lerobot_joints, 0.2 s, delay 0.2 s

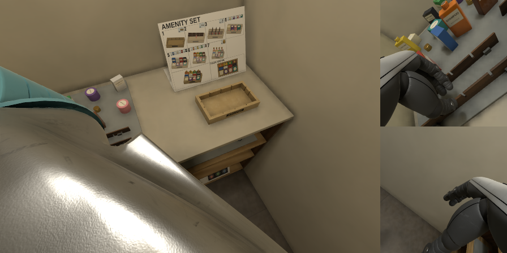R joints -43 30 -20 104 -44 -43 95, 139 -321 733, 0 0 -100, 88 -48 0, 96, tips 15 -12 123, 21 106 124, 4 106 125. L joints -67 -17 66 109 75 -36 -25, -146 522 914, 0 0 -100, -45 -89 0, 15, tips 16 -32 124, 23 -62 125, 7 -62 125. Torso joints 429. Base. Head 40 58. Camera 86 44 1471, 40 34 -85, 65 -76 0
{"right_j1.pos": -42.6, "right_j2.pos": 30.4, "right_j3.pos": -20.1, "right_j4.pos": 103.9, "right_j5.pos": -43.6, "right_j6.pos": -43.2, "right_j7.pos": 95.3, "right_grip.pos": 100, "right_thumb_x.pos": 15.0, "right_thumb_y.pos": -12.0, "right_thumb_z.pos": 123.1, "right_index_x.pos": 21.2, "right_index_y.pos": 105.6, "right_index_z.pos": 124.2, "right_middle_x.pos": 4.1, "right_middle_y.pos": 106.3, "right_middle_z.pos": 125.3, "left_j1.pos": -66.5, "left_j2.pos": -16.9, "left_j3.pos": 66.5, "left_j4.pos": 109.4, "left_j5.pos": 75.4, "left_j6.pos": -35.7, "left_j7.pos": -24.8, "left_grip.pos": 16, "left_thumb_x.pos": 15.6, "left_thumb_y.pos": -31.5, "left_thumb_z.pos": 124.1, "left_index_x.pos": 23.3, "left_index_y.pos": -61.6, "left_index_z.pos": 125.1, "left_middle_x.pos": 6.9, "left_middle_y.pos": -61.6, "left_middle_z.pos": 124.9, "t1.pos": 428.7, "forward.pos": 0.0, "left.pos": 0.0, "turn_left.pos": 0.0, "pan.pos": 40.2, "tilt.pos": 58.2}

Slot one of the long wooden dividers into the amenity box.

{"right_j1.pos": -42.5, "right_j2.pos": 30.4, "right_j3.pos": -20.1, "right_j4.pos": 103.7, "right_j5.pos": -43.6, "right_j6.pos": -43.2, "right_j7.pos": 95.3, "right_grip.pos": 100, "right_thumb_x.pos": 15.0, "right_thumb_y.pos": -12.0, "right_thumb_z.pos": 123.1, "right_index_x.pos": 21.2, "right_index_y.pos": 105.6, "right_index_z.pos": 124.3, "right_middle_x.pos": 4.0, "right_middle_y.pos": 106.3, "right_middle_z.pos": 125.3, "left_j1.pos": -66.6, "left_j2.pos": -14.8, "left_j3.pos": 61.5, "left_j4.pos": 105.7, "left_j5.pos": 75.2, "left_j6.pos": -30.2, "left_j7.pos": -25.0, "left_grip.pos": 4, "left_thumb_x.pos": 15.2, "left_thumb_y.pos": -36.9, "left_thumb_z.pos": 124.1, "left_index_x.pos": 23.4, "left_index_y.pos": -55.4, "left_index_z.pos": 125.2, "left_middle_x.pos": 6.9, "left_middle_y.pos": -54.2, "left_middle_z.pos": 125.0, "t1.pos": 429.1, "forward.pos": 0.0, "left.pos": -0.1, "turn_left.pos": 0.0, "pan.pos": 40.1, "tilt.pos": 58.2}
